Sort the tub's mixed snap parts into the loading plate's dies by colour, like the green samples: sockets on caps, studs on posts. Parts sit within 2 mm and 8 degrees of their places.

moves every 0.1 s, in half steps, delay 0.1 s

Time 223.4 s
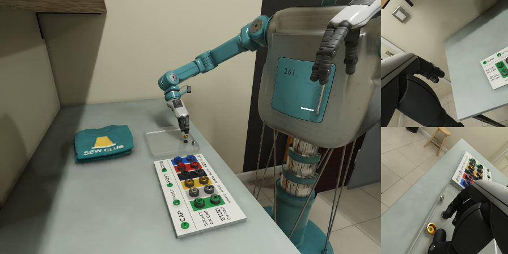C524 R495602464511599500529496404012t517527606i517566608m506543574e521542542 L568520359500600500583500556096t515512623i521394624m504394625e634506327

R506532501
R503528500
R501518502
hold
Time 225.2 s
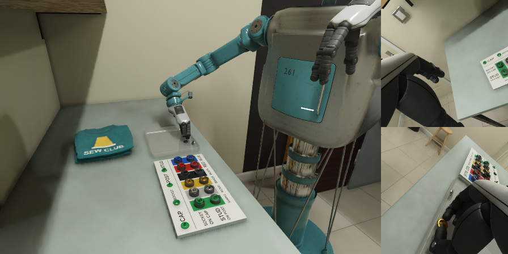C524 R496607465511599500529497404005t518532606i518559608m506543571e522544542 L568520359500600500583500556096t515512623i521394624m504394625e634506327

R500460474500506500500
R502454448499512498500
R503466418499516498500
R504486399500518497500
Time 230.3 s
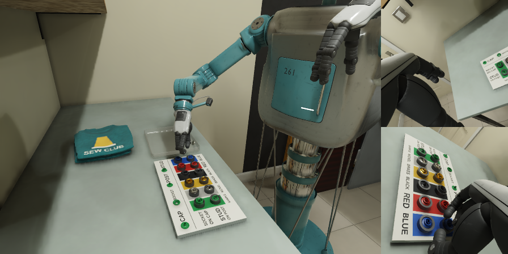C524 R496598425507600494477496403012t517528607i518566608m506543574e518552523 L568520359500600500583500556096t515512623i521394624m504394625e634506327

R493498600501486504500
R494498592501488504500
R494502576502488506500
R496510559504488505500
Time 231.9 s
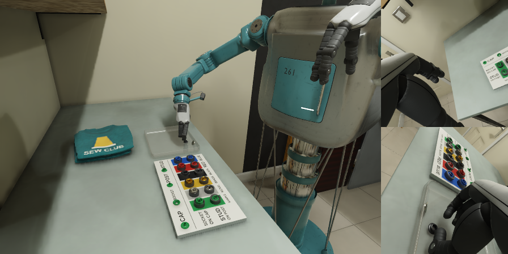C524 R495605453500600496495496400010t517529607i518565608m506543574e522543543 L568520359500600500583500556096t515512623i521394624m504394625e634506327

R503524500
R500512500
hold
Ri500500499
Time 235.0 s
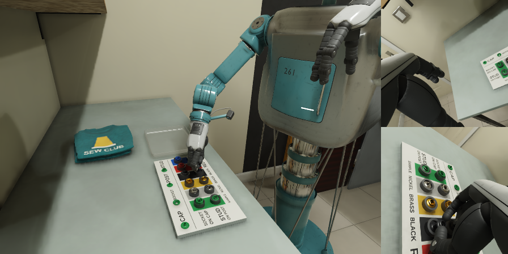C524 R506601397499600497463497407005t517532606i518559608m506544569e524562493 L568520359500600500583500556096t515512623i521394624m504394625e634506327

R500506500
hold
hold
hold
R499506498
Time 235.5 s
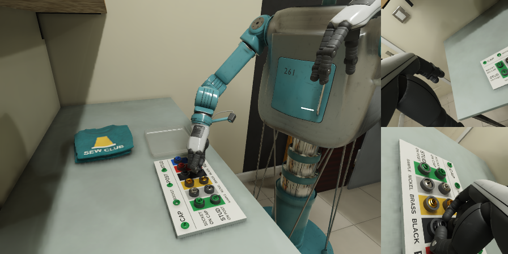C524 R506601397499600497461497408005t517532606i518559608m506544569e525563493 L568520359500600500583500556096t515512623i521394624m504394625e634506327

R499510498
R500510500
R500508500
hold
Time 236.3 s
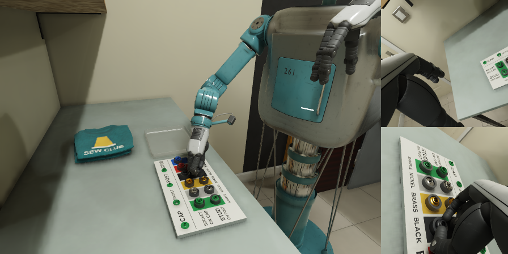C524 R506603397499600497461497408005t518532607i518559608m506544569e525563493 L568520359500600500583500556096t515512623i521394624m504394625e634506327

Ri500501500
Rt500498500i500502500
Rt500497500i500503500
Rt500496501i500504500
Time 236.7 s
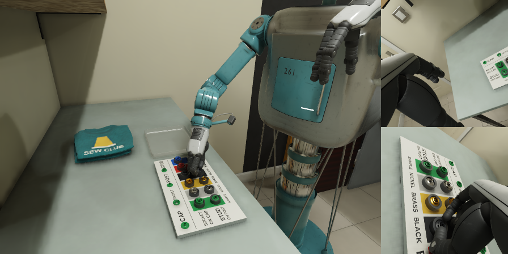C524 R506603397499600497461497408008t518530606i518561608m506544569e525563493 L568520359500600500583500556096t515512623i521394624m504394625e634506327

Rt500497500i499504500
hold
R498496501i500501500
R500486503500502500500
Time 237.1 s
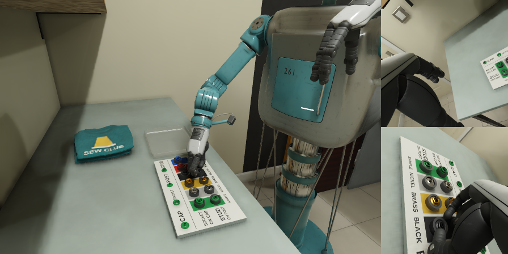C524 R506603397499600497461497408012t518527606i518564608m506544569e525563493 L568520359500600500583500556096t515512623i521394624m504394625e634506327

R499480521500510500500t500501500i500501500m500500502
R497480548500518500500t500502500m500499504
R497488574500526500500m500499504e504508563
R496494591500532500500m500500503e508510578
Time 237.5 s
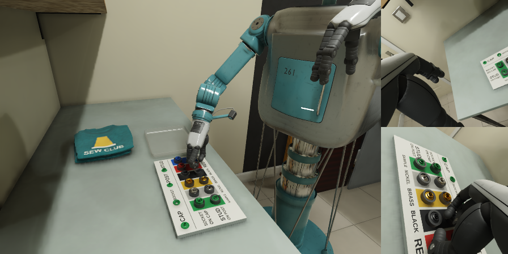C524 R506599406498600497451496413011t518529606i518565608m506543572e525564500 L568520359500600500583500556096t515512623i521394624m504394625e634506327

R497498599500534500500i500499500e516510584
R497500602500536500500m500500501e523506584
R496498601501538502500m500500501e525502580
R497498599501538502500
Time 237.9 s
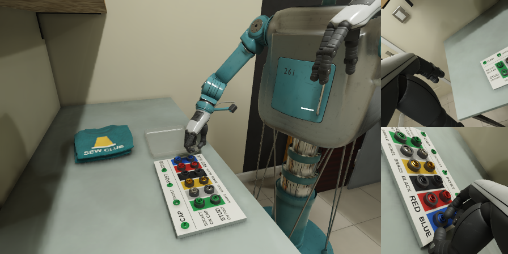C524 R505599427497600497430496429010t518529606i518565608m506543574e530565518 L568520359500600500583500556096t515512623i521394624m504394625e634506327

R498500594500538500500
R496502585500538500500
R497504569501536502500
R498510552501534502500
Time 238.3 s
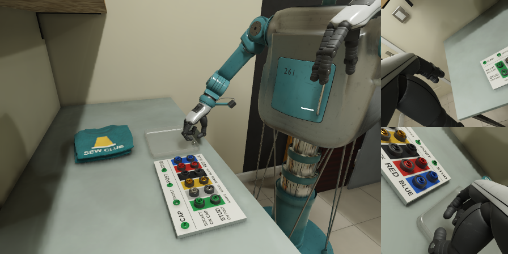C524 R504599445496600497413495450010t518529606i518565608m506543574e535565531 L568520359500600500583500556096t515512623i521394624m504394625e634506327

R501516533500532500500
R498518514500530500500
R500512503500522500500
R500506500
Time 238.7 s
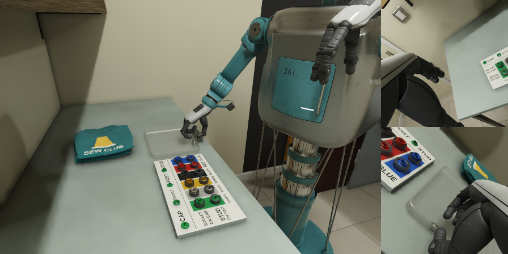C524 R504602450495600498405495469010t518529606i518565608m506543574e540568530 L568520359500600500583500556096t515512623i521394624m504394625e634506327

hold
hold
hold
R500508500
R500516500
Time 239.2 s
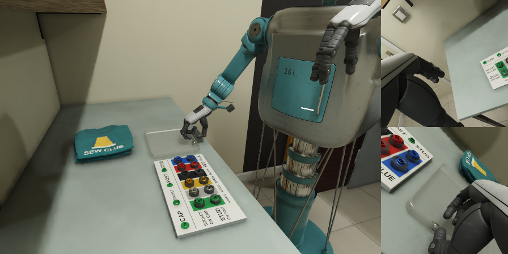C524 R504602450495600498405495470010t518529606i518565608m506543574e540568530 L568520359500600500583500556096t515512623i521394624m504394625e634506327

R502524499
R500526497
R499520498501500502500e499500498
R500512500
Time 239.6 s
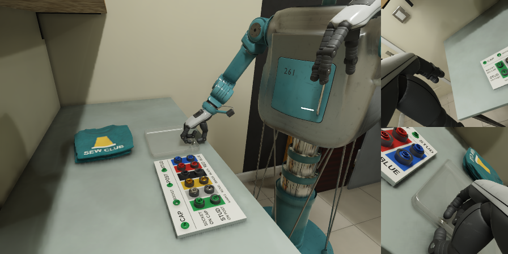C524 R504607449495600499405495470010t518529606i518565608m506543574e541569530 L568520359500600500583500556096t515512623i521394624m504394625e634506327

R500504500500500500500
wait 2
R502500499
R504500499i500500499
R504500499
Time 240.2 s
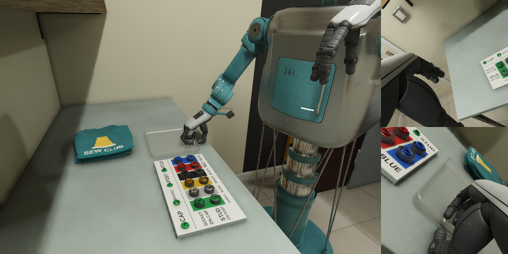C524 R504608449495600499405495470010t518529606i518565608m506544574e541569530 L568520359500600500583500556096t515512623i521394624m504394625e634506327

R506500501
hold
R504500502
R504502502i500500501
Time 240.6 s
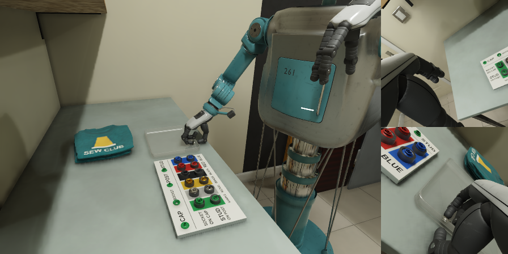C524 R505607449495600499405495470010t518529606i518565607m506544574e542569530 L568520359500600500583500556096t515512623i521394624m504394625e634506327

R504502502
R504500502
hold
hold
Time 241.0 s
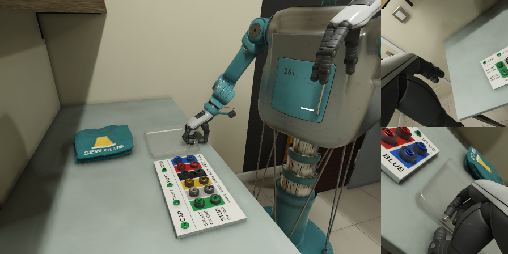C524 R506607450495600498405495470010t518529606i518565608m506544574e542569530 L568520359500600500583500556096t515512623i521394624m504394625e634506327

Rm499500501
hold
hold
R499498498m500500501
R495496497502500499500
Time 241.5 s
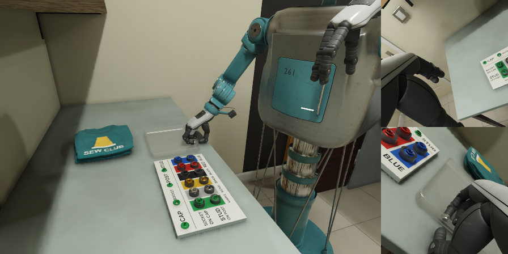C524 R506607450495600499405495470010t518529606i518565608m505543574e542569530 L568520359500600500583500556096t515512623i521394624m504394625e634506327

R492492496503500490500
R492490499505500481500m501500500
R493488498507500474500
R492486496509500470500
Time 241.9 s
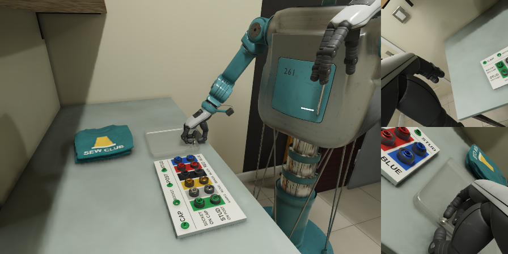C524 R505606449504600501405504470010t518529606i518565608m506543575e538568527 L568520359500600500583500556096t515512623i521394624m504394625e634506327

R488488494511500468500
R485490494511500468500
R485496494507500474500
R486502496505500481500
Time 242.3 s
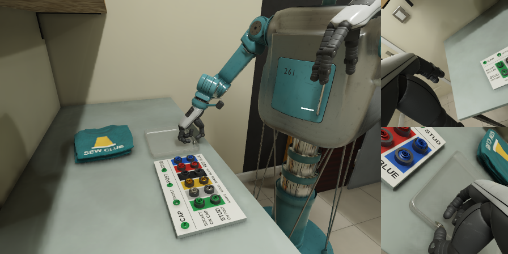C524 R503603449526596508408528471010t518529606i518565608m507543575e532567520 L568520359500600500583500556096t515512623i521394624m504394625e634506327

R490506497504500489500
R494506499
R497504500
R500504500
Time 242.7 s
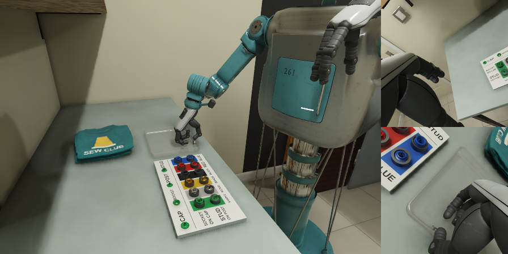C524 R502604448533594511410534472010t518529606i518565608m507543575e531567518 L568520359500600500583500556096t515512623i521394624m504394625e634506327

hold
R500502500
hold
hold
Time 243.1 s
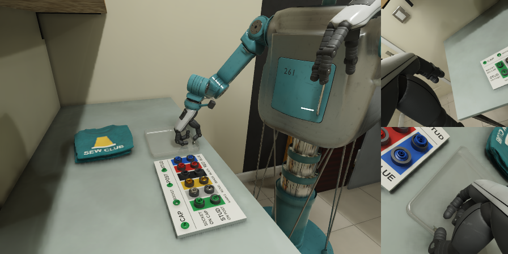C524 R502605448533594511410534472010t518529606i518565608m507543575e531567518 L568520359500600500583500556096t515512623i521394624m504394625e634506327

hold
hold
hold
R500500500502500496500
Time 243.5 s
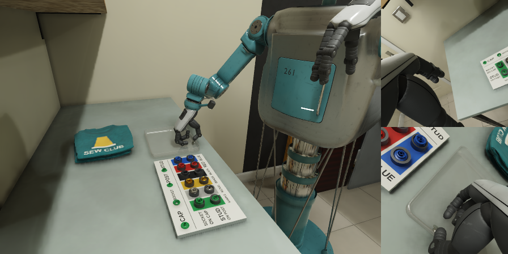C524 R501605448533594511410534472010t518529606i518565608m507543575e531567518 L568520359500600500583500556096t515512623i521394624m504394625e634506327

R500502500503500490500
R499502498503500490500
R497502500502500493500
R499502498
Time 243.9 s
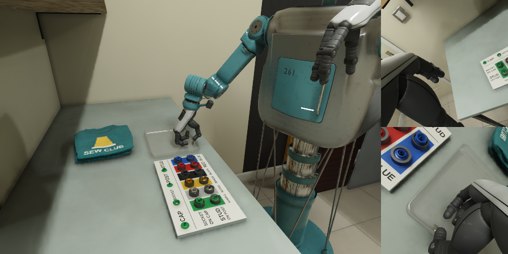C524 R502605448538592512412539473010t518529606i518564608m507543575e530566516 L568520359500600500583500556096t515512623i521394624m504394625e634506327

hold
Ri500501500
R500502500
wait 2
R500496500500500503500
R501492502498500507500i499502500
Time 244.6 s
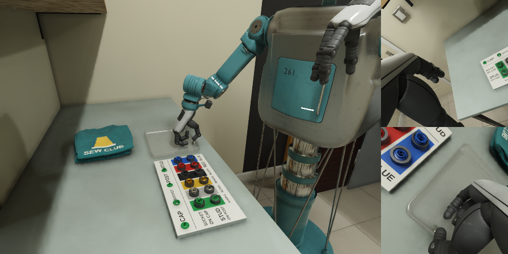C524 R501605448538592512412540473010t518529606i518564608m507543575e530566516 L568520359500600500583500556096t515512623i521394624m504394625e634506327

R507490502496500511500i500501500
R514492504495500517500
R517496505493500521500i500499500
R517500505493500523500
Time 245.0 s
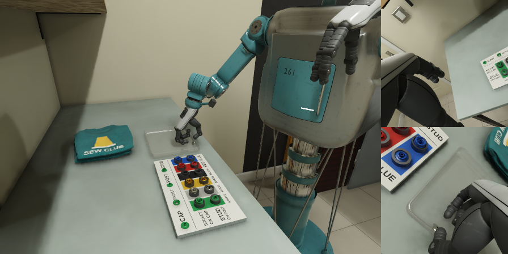C524 R503603449529595509409530472010t518529606i518566608m507543575e533567520 L568520359500600500583500556096t515512623i521394624m504394625e634506327

R511508504493500521500
R507514502495500517500
R503516500496500511500
R500512500498500507500
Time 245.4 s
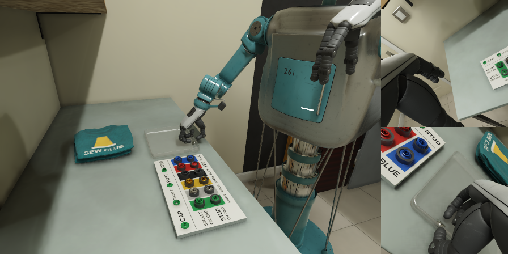C524 R504605449515599505406516471010t518529606i518565608m507543575e537568524 L568520359500600500583500556096t515512623i521394624m504394625e634506327

R500508500
R500504500
hold
R500502500
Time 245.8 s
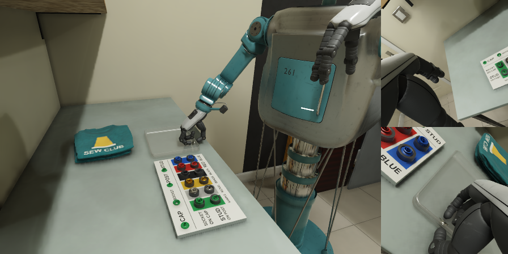C524 R504607449513599505406514471010t518529606i518565608m507543575e537568525 L568520359500600500583500556096t515512623i521394624m504394625e634506327

hold
hold
R503500500
R503498500
R504498502
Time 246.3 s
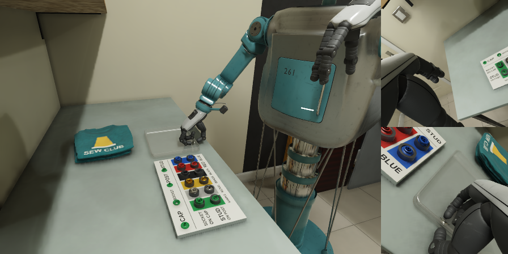C524 R505607449514599505406514471010t518529606i518565608m507543575e537568525 L568520359500600500583500556096t515512623i521394624m504394625e634506327

R504500502
R504500502
R506500501
R504500502
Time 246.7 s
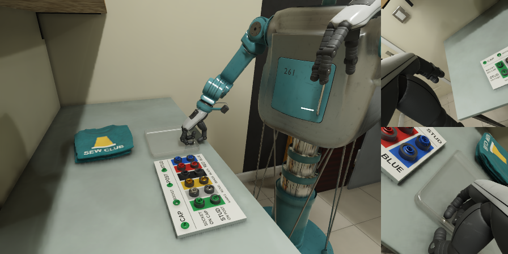C524 R506607449513599505406514471010t518529606i518565608m507543575e538569525 L568520359500600500583500556096t515512623i521394624m504394625e634506327

R504500502
R504500502
hold
hold
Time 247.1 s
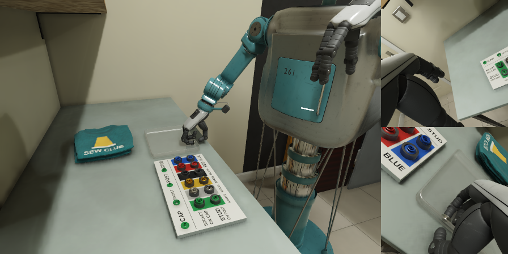C524 R506607450514599505406514471010t518529606i518565608m507543575e538569526 L568520359500600500583500556096t515512623i521394624m504394625e634506327

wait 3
R499502498
R497500500
R496500498
R494500499
